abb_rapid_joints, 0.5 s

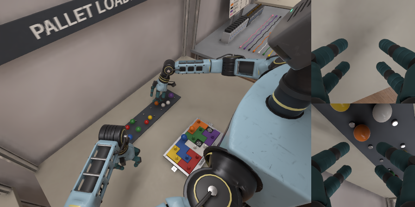R joints 53 31 -62 75 -111 65 64, 582 -116 934, 21 37 -91, -86 50 1, 34, tips 19 -25 131, 19 25 131, -19 25 131, -19 -25 131. L joints 83 73 -96 127 -100 81 -71, 375 263 1009, 0 0 -100, -58 -81 0, 40, tips 18 28 131, 19 -28 131, -19 -28 131, -19 28 131. Torso joints 812. Base. Camera 92 326 1651, 49 -43 -76, -73 -68 -8
T_ROB_R: MoveAbsJ [52.9,31.3,-62.0,74.9,-110.6,65.1,64.1], vmax, fine, tool0;
T_ROB_R: g_MoveTo 33.8;
T_ROB_R: Set_thumb [18.9,-25.1,131.4];
T_ROB_R: Set_index [18.6,24.9,131.2];
T_ROB_R: Set_middle [-18.6,25.1,131.1];
T_ROB_R: Set_ring [-18.6,-25.3,131.0];
T_ROB_L: MoveAbsJ [83.1,73.2,-96.5,127.0,-99.9,80.7,-71.0], vmax, fine, tool0;
T_ROB_L: g_MoveTo 39.7;
T_ROB_L: Set_thumb [18.3,28.2,131.2];
T_ROB_L: Set_index [18.6,-27.7,131.1];
T_ROB_L: Set_middle [-18.6,-27.7,131.1];
T_ROB_L: Set_ring [-18.6,27.8,131.1];
Set_torso [812.1];
Set_base [0.0,0.0,0.0];

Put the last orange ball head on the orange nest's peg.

T_ROB_R: MoveAbsJ [52.3,29.6,-62.5,71.9,-111.3,63.0,63.2], vmax, fine, tool0;
T_ROB_R: Set_index [18.6,25.2,131.3];
T_ROB_R: Set_middle [-18.6,25.4,131.1];
T_ROB_R: Set_ring [-18.6,-25.0,131.1];
T_ROB_L: MoveAbsJ [83.1,73.1,-96.5,126.8,-99.8,80.7,-71.1], vmax, fine, tool0;
T_ROB_L: Set_thumb [18.3,28.4,131.2];
T_ROB_L: Set_index [18.6,-28.1,131.1];
T_ROB_L: Set_middle [-18.6,-28.0,131.2];
T_ROB_L: Set_ring [-18.6,28.4,131.2];
Set_base [0.2,0.3,0.0];
